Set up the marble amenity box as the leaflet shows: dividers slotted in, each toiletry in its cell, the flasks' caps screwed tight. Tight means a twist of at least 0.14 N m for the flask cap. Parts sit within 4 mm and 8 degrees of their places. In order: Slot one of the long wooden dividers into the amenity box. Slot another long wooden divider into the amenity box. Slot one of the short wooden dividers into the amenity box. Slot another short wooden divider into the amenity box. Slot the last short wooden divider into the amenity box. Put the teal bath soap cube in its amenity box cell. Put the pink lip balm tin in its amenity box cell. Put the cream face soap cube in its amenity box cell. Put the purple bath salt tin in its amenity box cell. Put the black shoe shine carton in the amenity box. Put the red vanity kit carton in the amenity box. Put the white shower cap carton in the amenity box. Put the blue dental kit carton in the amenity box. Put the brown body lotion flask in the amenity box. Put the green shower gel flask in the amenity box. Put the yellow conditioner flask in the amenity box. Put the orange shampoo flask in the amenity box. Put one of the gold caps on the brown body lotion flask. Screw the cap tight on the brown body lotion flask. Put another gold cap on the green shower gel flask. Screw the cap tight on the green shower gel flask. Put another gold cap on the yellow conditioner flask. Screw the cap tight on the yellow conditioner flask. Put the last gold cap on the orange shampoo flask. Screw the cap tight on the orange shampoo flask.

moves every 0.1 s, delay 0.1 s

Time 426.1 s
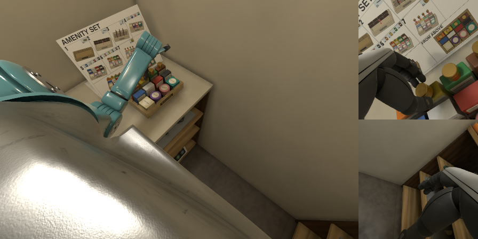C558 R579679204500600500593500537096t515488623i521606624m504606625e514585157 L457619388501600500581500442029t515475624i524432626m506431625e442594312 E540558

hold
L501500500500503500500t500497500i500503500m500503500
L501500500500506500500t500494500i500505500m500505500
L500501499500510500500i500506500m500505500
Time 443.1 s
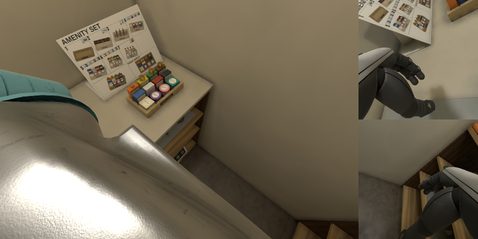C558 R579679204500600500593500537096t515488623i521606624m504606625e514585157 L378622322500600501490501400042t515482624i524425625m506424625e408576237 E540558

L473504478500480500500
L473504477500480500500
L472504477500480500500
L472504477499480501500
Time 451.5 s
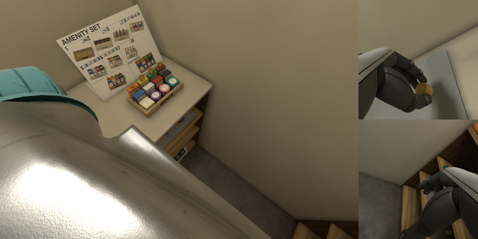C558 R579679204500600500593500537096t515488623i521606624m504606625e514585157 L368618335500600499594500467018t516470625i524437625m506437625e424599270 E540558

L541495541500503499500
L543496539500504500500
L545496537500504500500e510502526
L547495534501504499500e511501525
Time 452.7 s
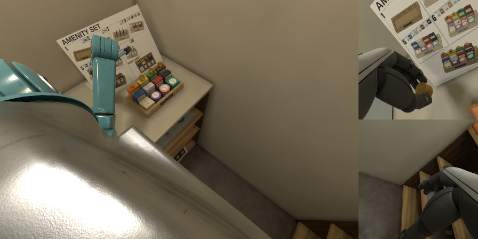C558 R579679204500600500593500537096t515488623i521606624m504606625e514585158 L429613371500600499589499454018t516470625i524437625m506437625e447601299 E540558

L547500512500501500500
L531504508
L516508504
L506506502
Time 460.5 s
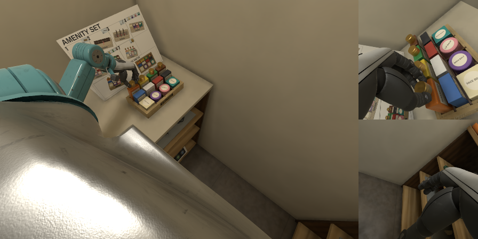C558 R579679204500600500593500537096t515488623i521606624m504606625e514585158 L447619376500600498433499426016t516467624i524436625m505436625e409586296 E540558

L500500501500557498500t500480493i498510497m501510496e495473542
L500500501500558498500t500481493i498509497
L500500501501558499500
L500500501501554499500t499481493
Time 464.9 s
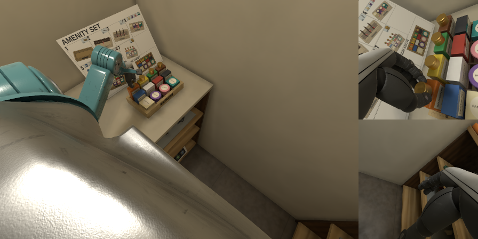C558 R579679204500600500593500537096t515488623i521606624m504606625e514585157 L447619376500600498489498401017t516469624i523437625m506437625e417594290 E540558

L499500500500558498500e464470517
L500500500500557498500
L500500501500557498500
L500500501500557498500e497473543
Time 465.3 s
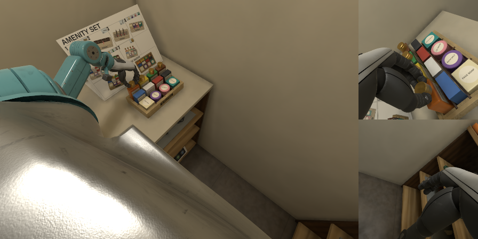C558 R579679204500600500593500537096t515488623i521606624m504606625e514585157 L447619376500600499419499441017t516469624i523437625m506437625e406581300 E540558

L500500501500558499500
L501500501500558499500
L500500501500554499500
L499499501500534499500
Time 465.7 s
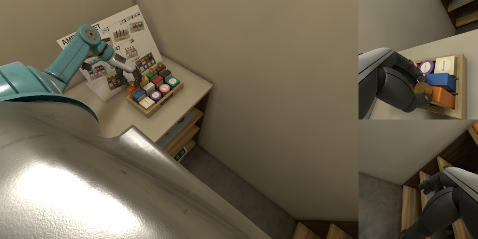C558 R579679204500600500593500537096t515488623i521606624m504606625e514585158 L447620377500600499402501519017t516469624i523437625m506437625e410571319 E540558

L499499500500513500500t499476491
L500499499500503500500t499479492i499509497m500511495
Lt498484495i499507498m500509496
hold
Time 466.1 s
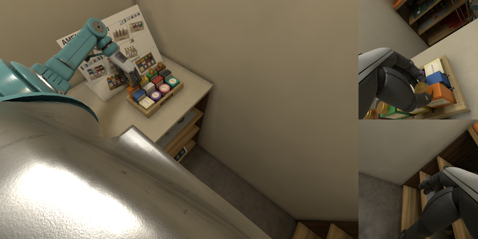C558 R579679204500600500593500537096t515488623i521606624m504606625e514585158 L447619377501600499408501540017t515469624i524437625m506437625e412569322 E540558

hold
L500500500500497500500t500491498i499504499m500505498
L501500500500492500500t501500500i501500500m500501500
L501501499500476500500t501500500i500499500m500499500
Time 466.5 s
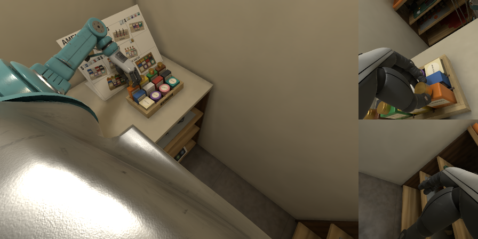C558 R579679204500600500593500537096t515488623i521606624m504606625e514585158 L446619377501600499407501537019t515470624i524436625m506436626e411570321 E540558

L501500499500459501500t500501500i500498500m500498500e483518465
L499500499500449501500t500501500i500498500m500498500
L499500500500447500500t500502500i500497500m500498500
L500500500500447500500t500503500i500497500m500498500
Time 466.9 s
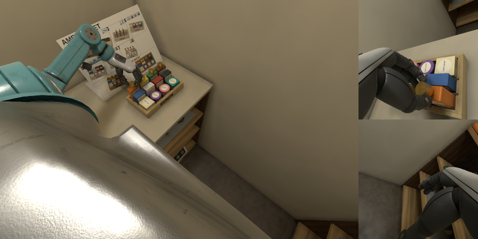C558 R579679204500600500593500537096t515488623i521606624m504606625e514585158 L447619377500600499402500480023t515472625i524434625m506434626e405578305 E540558

L501500500500448500500t500502500i500499500e503523463
L501500500500448500500t500502500m500499500
L501500500500447500500
L500500500500447500500e528527483
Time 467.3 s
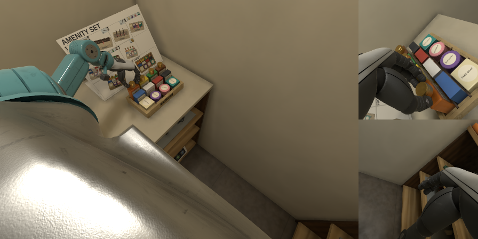C558 R579679204500600500593500537096t515488623i521606624m504606625e514585157 L447619377500600499443499418027t515474625i524432625m506432626e409587292 E540558

L501500500500447500500
L501501500499447501500i500499500
L501500501499447501500
L501501500499448501500
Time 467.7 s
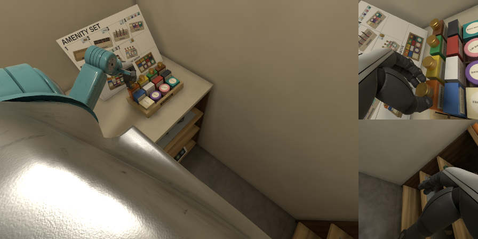C558 R579679204500600500593500537096t515488623i521606624m504606625e514585157 L447619377501600499515499401028t515475625i524432625m506432626e425597291 E540558

L501501500499448501500
L501501500499447502500
L502500500499450502500
L503500500498468501500e535498518
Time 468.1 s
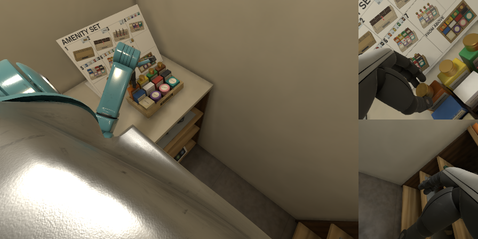C558 R579679204500600500593500537096t515488623i521606624m504606625e514585157 L447619377501600500579499438029t515475625i524431625m506432626e445601300 E540558

hold
hold
L500501499
hold
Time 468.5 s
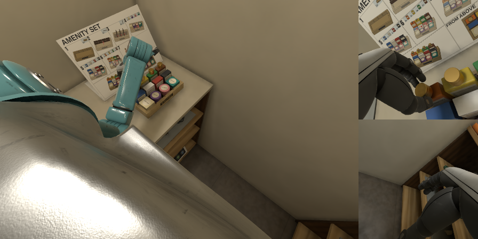C558 R579679204500600500593500537096t515488623i521606624m504606625e514585158 L447619377501600499589499454029t515475625i524431625m506432626e449600302 E540558

hold
L500500500501502501500t500496500i500502501m500504500
L500500500501505501500t500494500i500504501m500506500
L500500499501511501500t500494500i500505500m500506499
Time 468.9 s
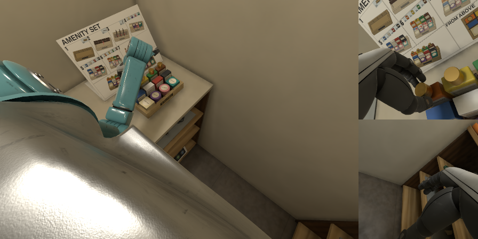C558 R579679204500600500593500537096t515488623i521606624m504606625e514585158 L447619377500600499588500452025t515473625i524432626m506434626e448601301 E540558

L501500499501518500500t500496499i499503499m500503499
L500500499500533500500t501487496i499506498m500507497
L499500500500548500500t502478492i498510497m499511495
L499500500500556500500t502476491i498512496m499512494
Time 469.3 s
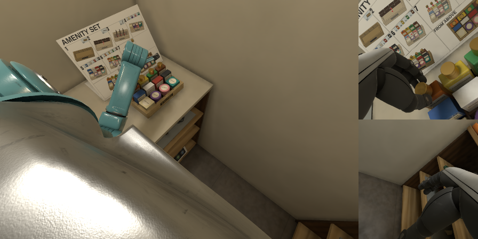C558 R579679204500600500593500537096t515488623i521606624m504606625e514585157 L447619376499600500565500424019t516470624i524436625m507436626e437601294 E540558

L499500500500558500500t501476491i498513496m499513494
L500500500500558499500
L500500500499558499500t499477491
L499500500499558499500
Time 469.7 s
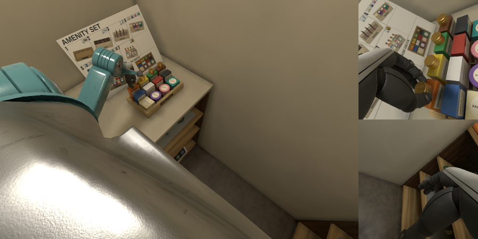C558 R579679204500600500593500537096t515488623i521606624m504606625e514585158 L447620376499600500489500401017t517468624i524436625m505437625e415593289 E540558

L499500500500558499500
L499500500500557499500e474468527
L499500501499557499500
L500500502499558499500
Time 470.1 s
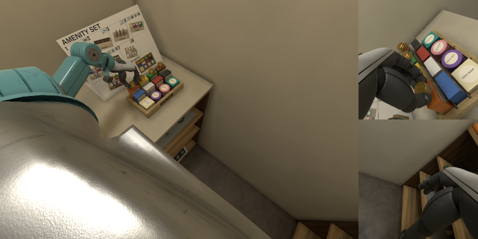C558 R579679204500600500593500537096t515488623i521606624m504606625e514585157 L447620376499600500419499441017t516469624i524437625m505437625e403579300 E540558

L500500502499558499500e508475547
L500500501500558500500
L500500501500554500500
L499499501500534500500
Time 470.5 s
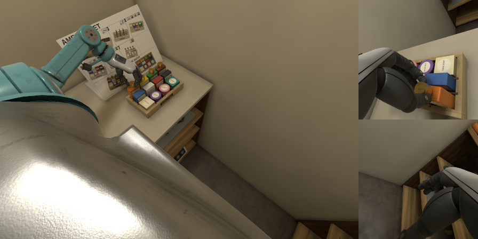C558 R579679204500600500593500537096t515488623i521606624m504606625e514585157 L447620377499600500402499520017t516469624i524437625m505437625e409569319 E540558

L499499500500513500500t498477491m500512495
hold
hold
hold
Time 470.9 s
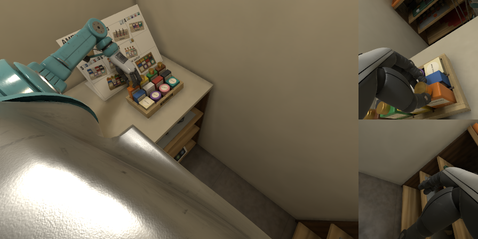C558 R579679204500600500593500537096t515488623i521606624m504606625e514585158 L447620377500600500408500539017t515468624i524437625m505437625e410568322 E540558

L501500501500498500500t500488497i499506499m500507498
L501500500500493500500t501500500i500499500m500501500
L500500500500476500500t500501500m500499500
L500500500500459500500t500501500i500498500m500498500
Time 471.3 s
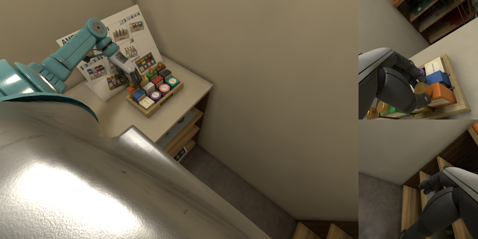C558 R579679204500600500593500537096t515488623i521606624m504606625e514585157 L447620377500600500405500532020t515471624i524436625m505436626e408569318 E540558

L500500499500449500500t500501500i500498500
L500500500500447500500t501502500i500497500m500498500e488522456
L500500500501448500500t501502499m500498499
L500500500501448500500
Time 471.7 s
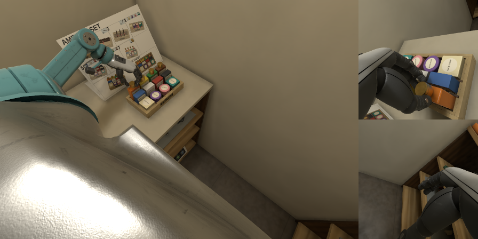C558 R579679204500600500593500537096t515488623i521606624m504606625e514585157 L447620377499600500408499462025t515473624i524433625m505433626e402577301 E540558

L501499500501448499500e508523468
L501500500500447499500t500501500m500499500
L501500500500447499500t500501501e529530483
L501500500500447500500m501499501
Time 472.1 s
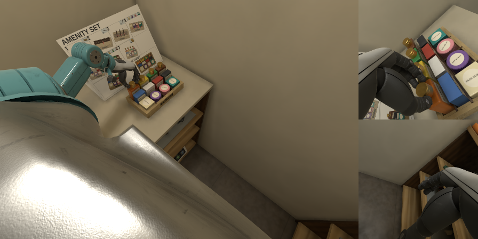C558 R579679204500600500593500537096t515488623i521606624m504606625e514585158 L447620377500600500459500409027t515474623i524432625m505432625e409588290 E540558

L501500500500447500500
L501501500500448501500i500499500m501500500
L501501500500448501500
L502501500500447501500
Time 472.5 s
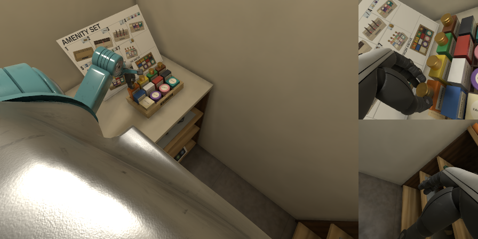C558 R579679204500600500593500537096t515488623i521606624m504606625e514585158 L447620377500600501532500405028t515475624i524432625m506431625e427598292 E540558

L502501500499447500500
L502500500499451500500
L502500500499469501500
L502500500499488501500
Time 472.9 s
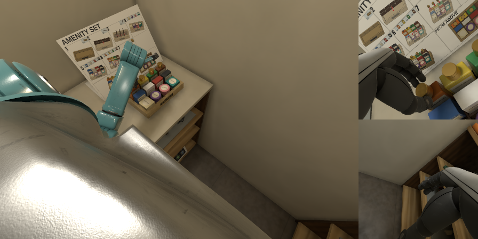C558 R579679204500600500593500537096t515488623i521606624m504606625e514585157 L447619377501600501586500449028t515475624i524431625m507432625e445600301 E540558

hold
hold
hold
L500501499499502500500t500495500i500505500m500505500
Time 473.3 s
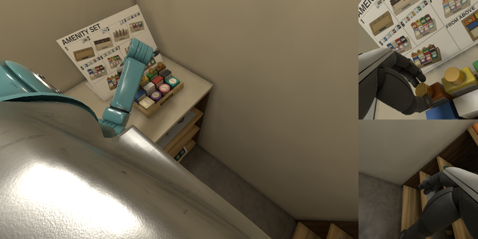C558 R579679204500600500593500537096t515488623i521606624m504606625e514585158 L447619377500600501588500453028t515475624i524431625m507432625e446600301 E540558

L500501499499505500500
L500501499500511500500t500495500i500505500m500505500
L500501499500518500500t500496499i500502499m500502499e480501490
L500501499500533500500t501486496i499506498m499506497
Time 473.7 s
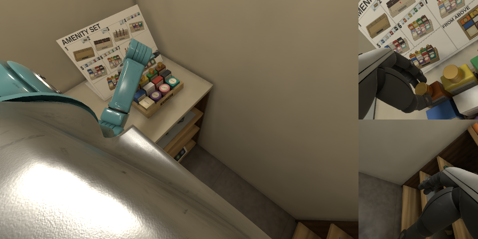C558 R579679204500600500593500537096t515488623i521606624m504606625e514585157 L447620376500600500583500444021t515471625i524435626m507435626e442600299 E540558

L499501500500548500500t502477492i498510497m499510496
L499501499500556500500t502476491i498512496m499511495
L499500499500558500500t501476491i498513496m500512495
L500500500499558500500
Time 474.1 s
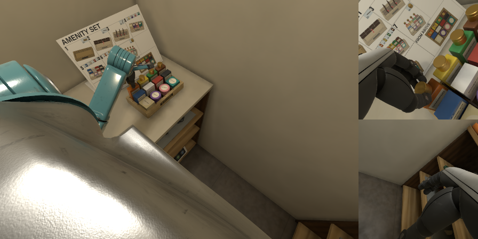C558 R579679204500600500593500537096t515488623i521606624m504606625e514585157 L447620376499600500529500404017t517468624i524436625m506436624e422596290 E540558

L500500500499558499500
L500500500499558499500t500477491
L499501500500557499500
L499501501500557499500
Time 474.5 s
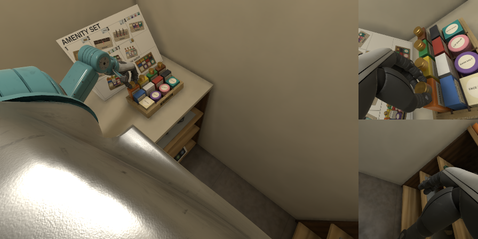C558 R579679204500600500593500537096t515488623i521606624m504606625e514585157 L447620376498600500449499414017t517469624i524436625m506437624e403582293 E540558

L499500501499557499500e491472536
L500500502499557499500
L501501501499558499500
L500501501500558500500
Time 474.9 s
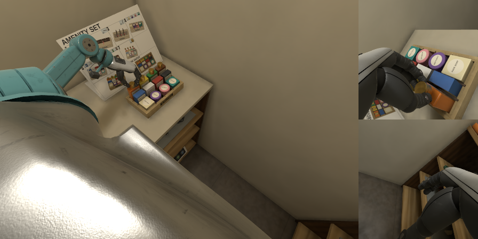C558 R579679204500600500593500537096t515488623i521606624m504606625e514585157 L447620376499600500402499479017t517469624i524436625m506437624e402571310 E540558

L500500501500554500500
L499499501500534500500t499477491m500511496
L500499500500514500500
hold
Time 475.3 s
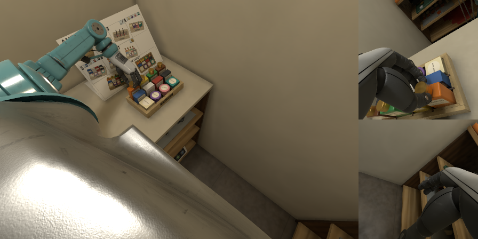C558 R579679204500600500593500537096t515488623i521606624m504606625e514585157 L446620376500600500408500539017t516469624i524436625m506436625e409566322 E540558

L500500500500500500500
hold
hold
hold
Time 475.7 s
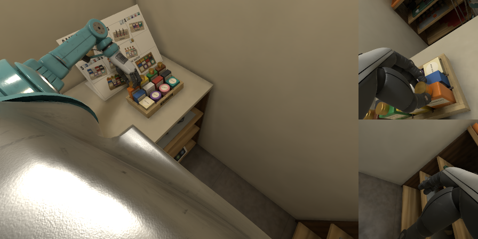C558 R579679204500600500593500537096t515488623i521606624m504606625e514585157 L447620376500600500408500540017t515469624i524436625m507436625e409566322 E540558

L500500500500498500500t499488496i499506498m500506498
L500500500500492500500t501500500i500501500m500501500
L500500500500476500500t500501500i500499500m500499500
L500501499500459501500t500501500i500498500m500498500
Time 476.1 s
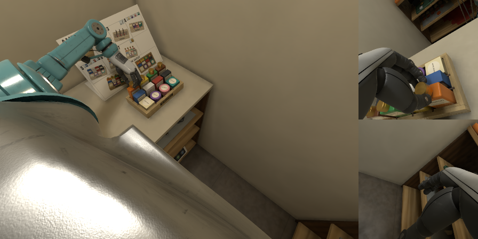C558 R579679204500600500593500537096t515488623i521606624m504606625e514585157 L447620377500600500403500525021t516471624i524436625m507435625e406567319 E540558

L500500499500450500500t500501500i500497500m500498500e480517457
L500500500500448500500t500501500i500497500m500497500
L500500501501447500500t500502500i500498500
L500500500501447500500m500499500
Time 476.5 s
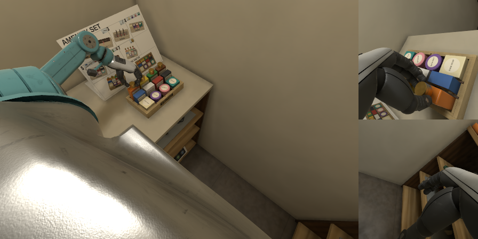C558 R579679204500600500593500537096t515488623i521606624m504606625e514585158 L447620377499600500411499454026t515473624i524432625m507432625e400573302 E540558

L501499499501447499500e505523468
L501499500500448499500t500501500
L501500501500447499500t500501500e526533484
L501501501500447500500t500501500m500499500
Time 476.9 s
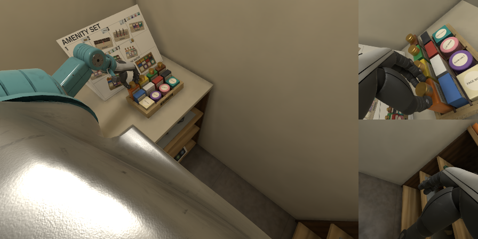C558 R579679204500600500593500537096t515488623i521606624m504606625e514585157 L447620377500600500467500406027t515474624i524432625m507432625e405584291 E540558

L501500500500447501500
L501500500500447501500
L501500500500447501500
L501501500500447501500
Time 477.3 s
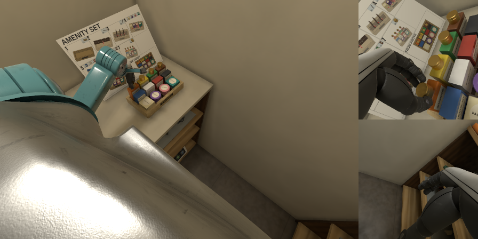C558 R579679204500600500593500537096t515488623i521606624m504606625e514585157 L447620377500600500541500409028t515474624i524432625m507431625e422595294 E540558

L501501500500448501500
L502501500499451500500
L502500500499468500500
hold
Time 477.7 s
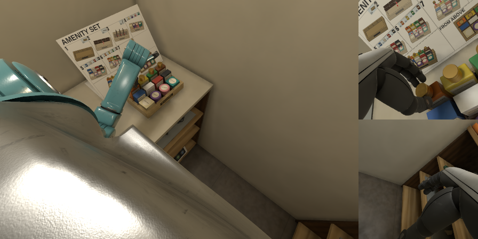C558 R579679204500600500593500537096t515488623i521606624m504606625e514585157 L447620377501600501588500452028t515475624i524432625m507431625e441599302 E540558

hold
hold
hold
L501501500499502501500t500496500i500505500m500505500
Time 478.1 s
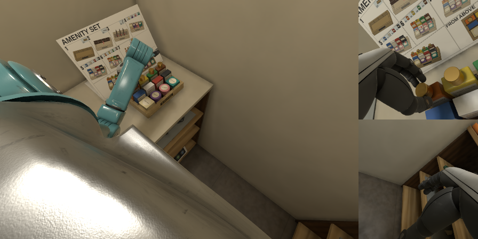C558 R579679204500600500593500537096t515488623i521606624m504606625e514585157 L447620377500600500588500453028t515475624i524432625m507431625e441599303 E540558

L500501499500505500500
L500500499500511500500t500496500i500505500m500505500
L500500499500518500500t500501500i500501500m500501500
L499500499500533500500t501491498i499504499m499504498
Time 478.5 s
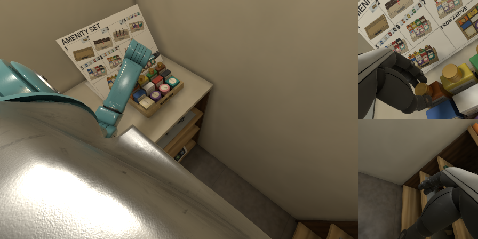C558 R579679204500600500593500537096t515488623i521606624m504606625e514585157 L447620376499600500580501441021t515472624i524437625m507435626e437599300 E540558

L499501499499548500500t501481494i498508497m499508496e451490477
L499500499499556500500t502475491i498512496m499511495
L499500500500558499500
L500500500500558499500i498513496m500511496
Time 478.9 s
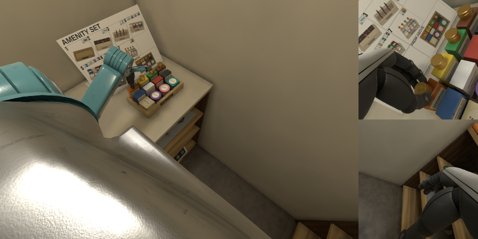C558 R579679204500600500593500537096t515488623i521606624m504606625e514585157 L447620376499600500519500402017t516469623i524437625m506437624e417593292 E540558

L500500500500558499500t501478492
L500500500500558499500
L499500500499557499500e468461518
L499500501499557499500
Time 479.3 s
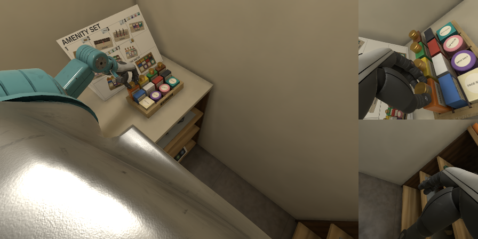C558 R579679204500600500593500537096t515488623i521606624m504606625e514585158 L447620376499600500441499420017t515469624i524438625m506437625e400577294 E540558

L499500502500557499500
L500500501500557499500e506479541
L500500501499558500500
L500500501499557500500
